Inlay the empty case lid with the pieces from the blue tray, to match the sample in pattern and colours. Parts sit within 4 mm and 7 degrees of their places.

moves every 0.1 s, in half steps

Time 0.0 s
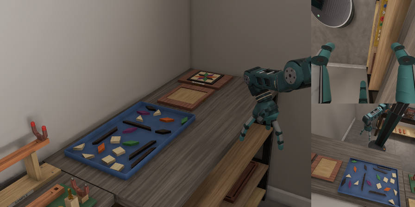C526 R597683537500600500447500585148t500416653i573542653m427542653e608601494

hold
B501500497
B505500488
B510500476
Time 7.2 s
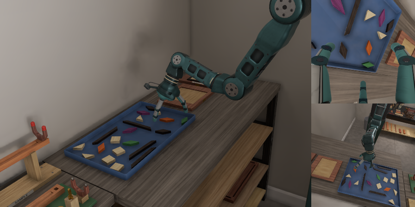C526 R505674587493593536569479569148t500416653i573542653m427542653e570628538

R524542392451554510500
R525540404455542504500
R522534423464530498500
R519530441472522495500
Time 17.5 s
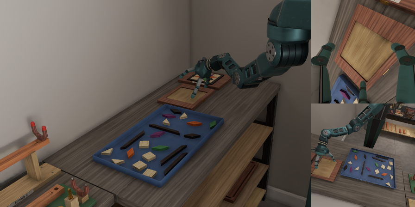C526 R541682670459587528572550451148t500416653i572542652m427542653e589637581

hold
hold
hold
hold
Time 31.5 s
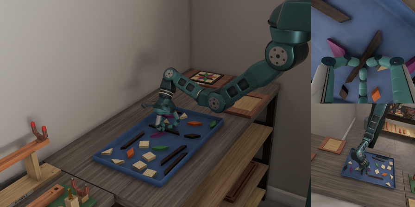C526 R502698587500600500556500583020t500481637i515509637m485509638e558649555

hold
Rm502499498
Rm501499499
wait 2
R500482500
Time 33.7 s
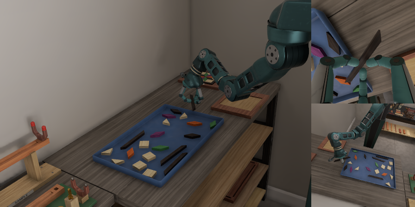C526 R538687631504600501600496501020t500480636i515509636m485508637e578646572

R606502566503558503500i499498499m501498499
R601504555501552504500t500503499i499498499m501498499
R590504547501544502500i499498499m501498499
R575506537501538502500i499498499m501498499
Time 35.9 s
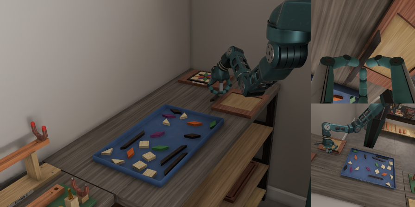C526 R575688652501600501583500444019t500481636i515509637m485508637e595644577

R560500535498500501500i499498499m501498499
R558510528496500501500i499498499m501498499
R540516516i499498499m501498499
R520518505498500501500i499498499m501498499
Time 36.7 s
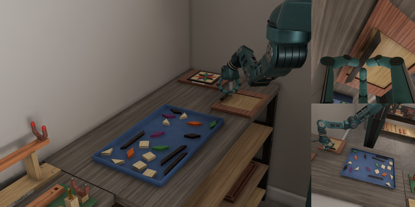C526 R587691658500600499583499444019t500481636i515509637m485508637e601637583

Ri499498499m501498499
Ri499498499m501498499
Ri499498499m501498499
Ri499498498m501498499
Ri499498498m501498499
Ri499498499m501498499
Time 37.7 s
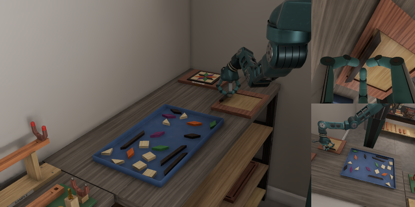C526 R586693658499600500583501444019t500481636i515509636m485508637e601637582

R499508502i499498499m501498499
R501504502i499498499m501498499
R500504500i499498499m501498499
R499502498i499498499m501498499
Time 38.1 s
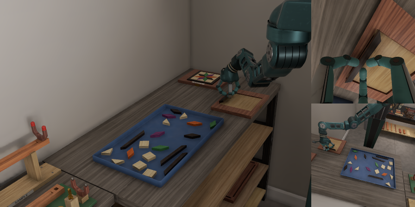C526 R586694659499600501583501444019t500481636i515509636m485508637e601637582

R499502498i499498499m501498499
R500504500499500502500i499498499m501498499
R500504500495500504500i499498499m501498499
R502502501i499498499m501498499
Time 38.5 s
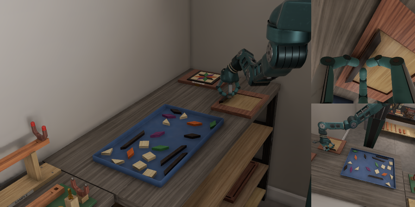C526 R586695658497600498583501444019t500481636i515509636m485508637e601636583

R503502503i499498499m501498499
R501504502502500499500i499498499m501498499
R499504498505500496500i499498499m501498499
R498506499i499498499m501498499
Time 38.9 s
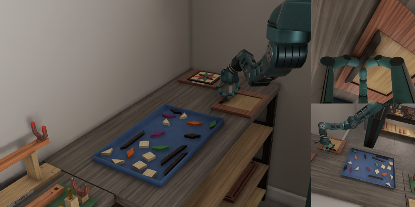C526 R586696659498600500583501444019t500481636i515509636m485508637e601636583

R496506501i499498499m501498499
R496504501502500499500i499498499m501498499
Ri499498499m501498499
Ri499498499m501498499
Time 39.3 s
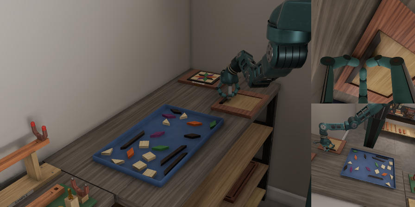C526 R586697659499600501583502444019t500481636i515509636m485508637e601638582

Ri500498499m501498499
Rt500502499i500499499m501498499
Rt500501500i500499500m500499500
Rt500499500i501500500m499500500
R500498500t500498500i501501500m499501500
Rt500498500i502501500m498501500
Rt500497500i503502500m497502500
R500500500t500499500i503502500m496502500
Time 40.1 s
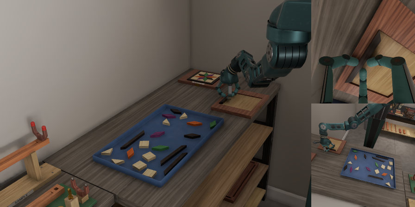C526 R586696659499600501583502444024t500478637i517510636m484509637e601638582

hold
hold
R500496500
R498492501500498500500
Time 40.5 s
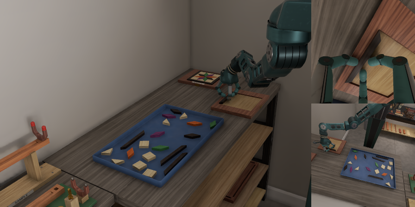C526 R586696659499600501583502444028t500478637i519511636m481511637e601638582

R497484503501496498500
R494478508507492496500
R488480516514480490500
R479486522522468483500
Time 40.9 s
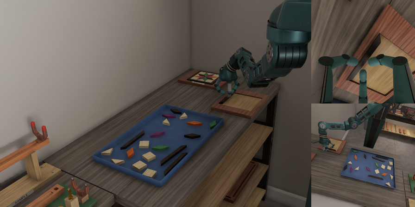C526 R585693661502600506587501451028t500478637i519511636m481511637e599637582

R467484532531456477500
R454484538536446471500
R443476541541438468500
R433470542543434467500
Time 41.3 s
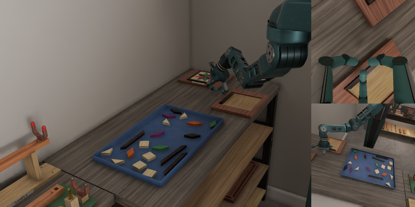C526 R576688669514593535598490486028t500478637i519511636m481511637e593638581

R423466536545432467500
R414462532545432467500
R405462524545432467500
R397458518545432469500
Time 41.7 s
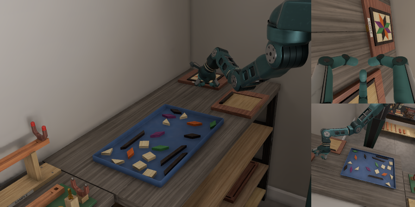C526 R558680678509573568590464527028t500478637i519511636m481511637e584639579

R391458505543430469500
R387456496543430467500
R384460487543432467500
R383462477541434470500
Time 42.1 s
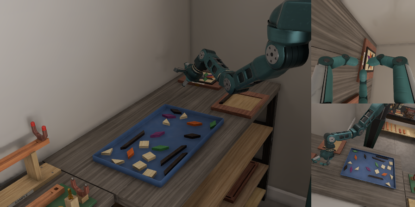C526 R536672678487551585562437547028t500478637i519511636m481511637e576640576

R385466466542434472500
R386470457540436472500
R388476448540436472500
R392478439538436473500
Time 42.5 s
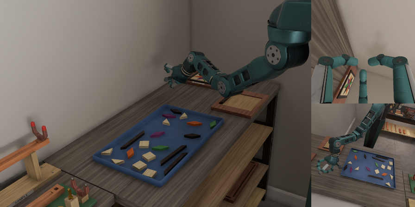C526 R508664669451530582518412543028t500478637i519511636m481511637e569642572

R396484432538438473500
R400488424538438473500
R407494418538438473500
R411498411538438473500
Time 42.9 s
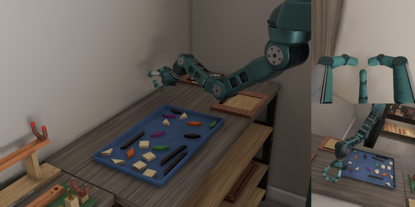C526 R486661653423523560484403517028t500478637i519511636m481511637e563642567

R417504405540438472500
R424508401540436472500
R432514397540434472500
R439520393540434472500
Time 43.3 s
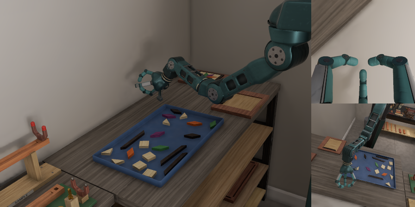C526 R469663631408528527466409477028t500478637i519511636m481511637e558643562

R448526390542434472500
R456530388544432471500
R467534389544430471500
R476536391544430471500
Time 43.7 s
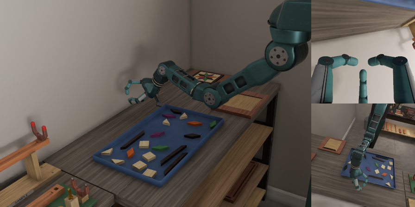C526 R459669606411545492471430434028t500478637i519511636m481511637e553645556

R486540398543430469500
R494542404545430469500
R502542412546430471500
R508542419546430471500
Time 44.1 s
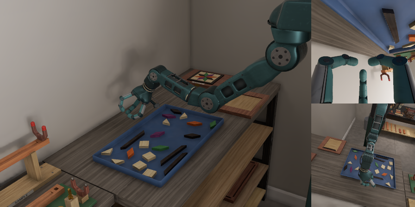C526 R458679585434569470500461408028t500478637i519511636m481511637e548646549

R513540428544430471500
R516538437546430471500
R518534447546432471500
R521530455546432471500
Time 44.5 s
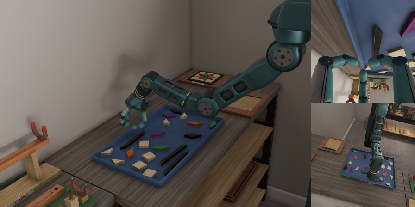C526 R462687571468590472542488410028t500478637i519511636m481511637e545647541

R521524465542438474500
R518520474537444475500
R514514482531454479500
R509510487525464485500
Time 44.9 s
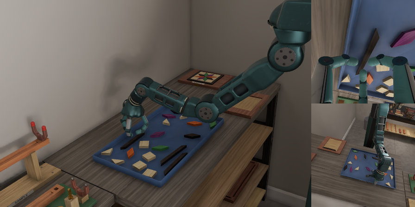C526 R466692566493599491574499433028t500478637i519511636m481511637e543648535

R508508492518474489500
R505506495510484493500
R503502497505492496500
hold
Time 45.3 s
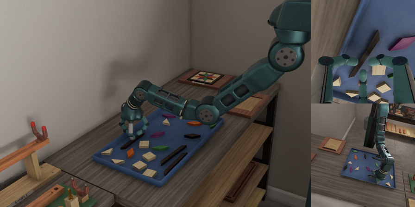C526 R468693565500600500583500444028t500478637i519511636m481511637e543649533

hold
hold
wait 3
R502514501
R502528501
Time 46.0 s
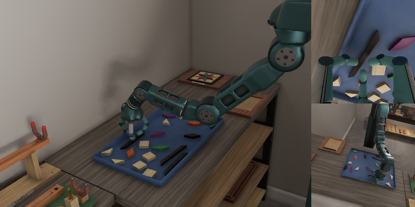C526 R468693565500600500583500444028t500478637i519511636m481511637e543649532

R502530501
R500518500
R500510500
hold
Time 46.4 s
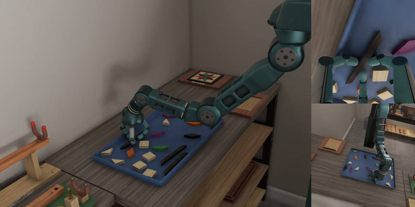C526 R468699565500600500583500444028t500478637i519511636m481511637e544650532

R500502500
hold
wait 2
R500498500t500506500i496498500m505497500
R502498499
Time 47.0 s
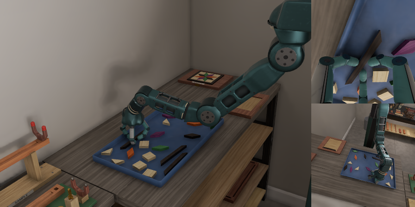C526 R468699565500600500583500444024t500480637i518510636m482510637e544650532

Rt500506500i496498500
Rt500499499i495497500m505497499
Rt500502498i497499498m503498498
Rm503498497
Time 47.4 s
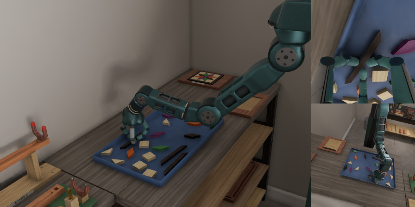C526 R468699565500600500583500444020t500480637i515509637m485509637e544650532

hold
hold
R500482500t500503498
R500464500
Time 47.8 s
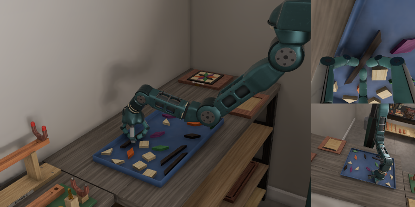C526 R468697565500600500583500444020t500480637i515509636m485508636e544650532

R500450500
R501448502
R504464513500504500500
R509486531499508498500
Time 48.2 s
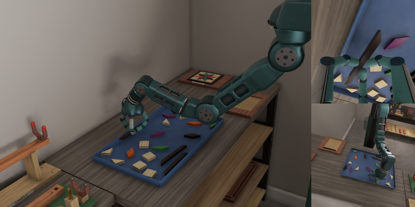C526 R469688567500600500582500442020t500480637i515509636m485508636e543649533

R516496551500514500500
R525496568500518500500
R536498585500522500500
R544498600500528500500
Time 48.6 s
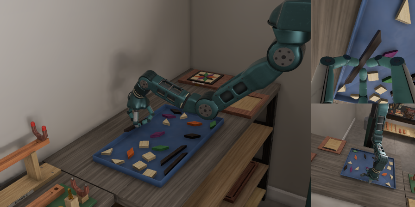C526 R475688582500600500573500431020t500480637i515509636m485508636e544647539

R555498609501532502500
R565496613501532502500
R573496612500534500500
R576498609500534500500
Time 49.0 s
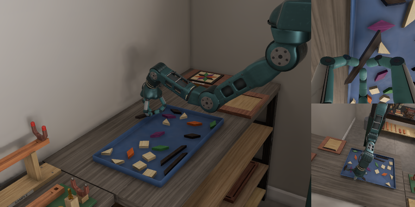C526 R489687606499600500553500415020t500480637i515509636m485508636e549646550

R583500603502532499500
R588500600502532499500
R593498594500534500500
R596498591500534500500
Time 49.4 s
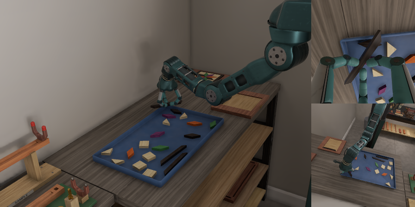C526 R508687627499600500531500405020t500480637i515509636m485508636e556644560

R601500586502532499500
R606500581502532499500
R610500573502532499500
R613500570500532500500
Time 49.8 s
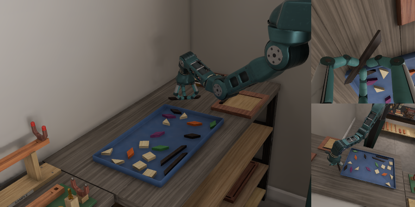C526 R531687644499600501508501400020t500480637i515509636m485508636e565642569

R618500565500532500500
R620500558502532499500
R622502551501532498500t500503498m501500499
R624502544499532498500
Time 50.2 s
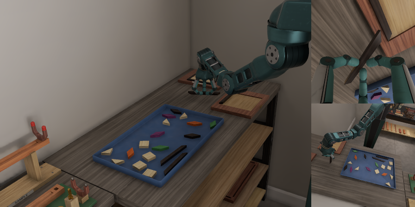C526 R557688656499600501484501401020t500480636i515509636m485508636e576640575

R627500539500532500500
R628502535500530500500
R630502528501530498500
R628502520501530498500
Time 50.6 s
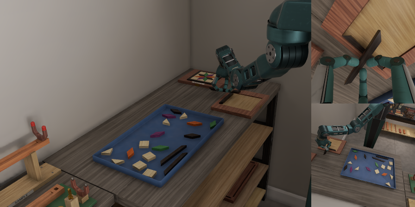C526 R581688662499600501465501406020t500480636i515509636m485509636e587639580

R620504512500528500500
R608504507500526500500
R590504502499522498500
R570504499499516498500
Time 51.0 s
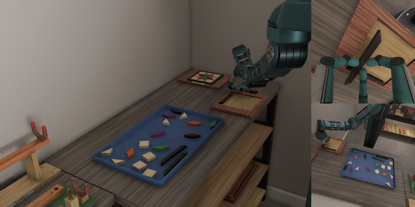C526 R606689663500600501447500415020t500480636i515509636m485509636e598637582

R543510498499510498500
R520516498499506498500
R508512500
R502504499
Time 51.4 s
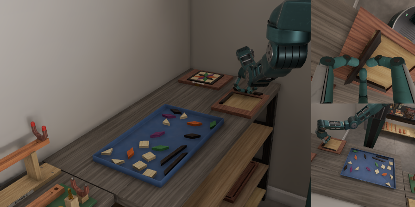C526 R611692663501600500443500418020t500480636i515509636m485509636e600637583

hold
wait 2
Rm501500500
hold
hold
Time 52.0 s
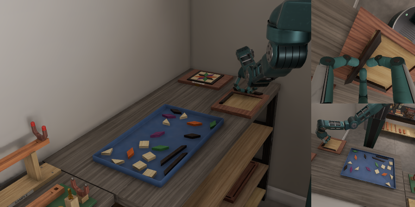C526 R611691663501600500443501418020t500480636i515509636m485509636e600637583

R500508500495498504500
R499514498490496507500
R500512500491496507500
R500508500
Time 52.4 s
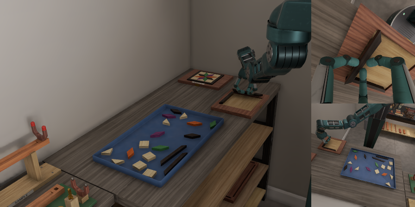C526 R611694663497600495445494417020t500480636i515509636m485509636e601633585

R500506500
R499506498
R498502499
R498502499
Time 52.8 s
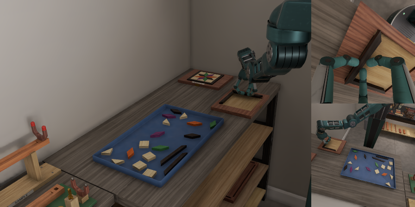C526 R610695663497600495445494416020t500480636i515509636m485509636e602633585

R498502501502500501500
R500504500504500505500
R502504499
R501502498
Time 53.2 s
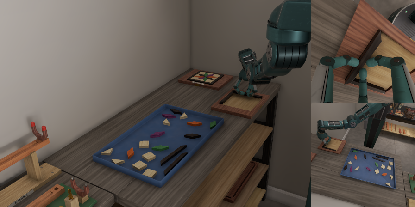C526 R610695663495600497445494416020t500480636i515509636m485509636e602635584

R501504498498500499500
R500506500496500495500
R501506502
R501504504
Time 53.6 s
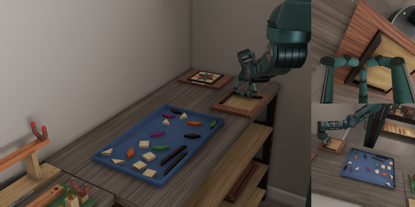C526 R610697663497600495445494416020t500480636i515509636m485509636e602633585

hold
hold
R499502502
hold
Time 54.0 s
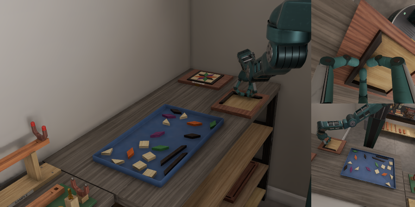C526 R610697663497600495445494417020t500480636i515509636m485509636e602632586

R497500503
hold
R501500502
R502500499
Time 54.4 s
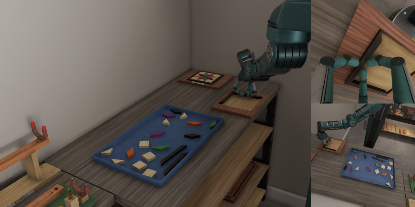C526 R610697663497600495445494417020t500480636i515509636m485509636e601632586

hold
Rt500503499m502499499
hold
hold
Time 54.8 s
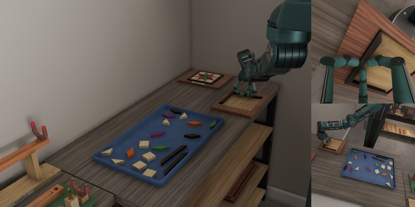C526 R610697663497600495445494416020t500480636i515509636m485508636e601632586

Rt500501499m501500499
Rt500500499i499500500m499500500
Rt500499500i501501500
Rt500498500i502501500m498501500
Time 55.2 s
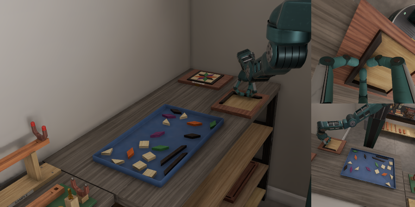C526 R610697663497600495445494416021t500480636i516509636m485509636e601632586

Rt500497500i503502500m497501500
hold
hold
hold
R500494500
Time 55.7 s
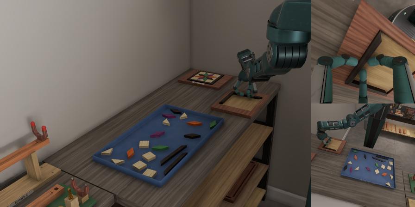C526 R610697663497600495445494416026t500477636i518511636m482510636e602632586

R500486500
R506482500t500501500m499501500
R517482501499500498500
R530488502503500497500
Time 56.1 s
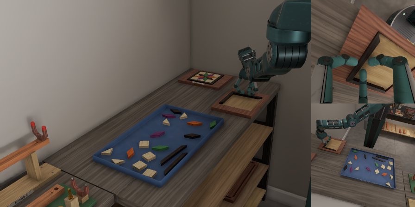C526 R611694663497600495445494416027t500477636i518511636m482510636e602632586

R538494504509500495500
R534502501509500495500
R517506501
R504510501
